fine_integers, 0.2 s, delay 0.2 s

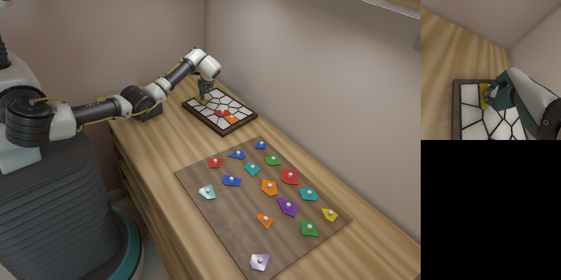R 712 -27 53, 0 0 -100, 53 85 0, 2, tips 15 35 124, 16 60 126, 6 44 68, -10 41 61, -22 40 55. Base. Camera 42 -864 772, 48 55 -68, 78 -63 4
71171,-2731,5328,-8652,-30164,-20,190,1511,3501,12426,1623,5955,12569,622,4428,6849,-962,4079,6055,-2168,4020,5457,0,0,0

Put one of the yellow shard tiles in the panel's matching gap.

71129,-2725,4674,-8644,-30169,-10,236,1516,3380,12446,1614,6057,12570,615,4420,6829,-967,4087,6049,-2153,4021,5442,-9,-5,0
